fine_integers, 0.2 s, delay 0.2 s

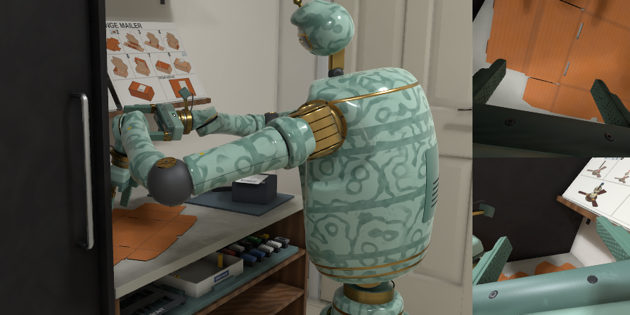R 619 99 301, 66 75 4, 66 -60 46, 110. L 572 262 113, 25 -2 -97, 21 -98 7, 110. Base. Camera -242 1448 544, 38 -90 -21, -92 -39 1
61869,9856,30148,-15755,-12347,-20547,11000,57159,26239,11316,30549,3382,3842,11000,0,0,0

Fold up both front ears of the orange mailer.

68517,3825,23616,-23041,-7370,-15938,11000,57141,26235,11326,30547,3383,3836,11000,-3,0,-1
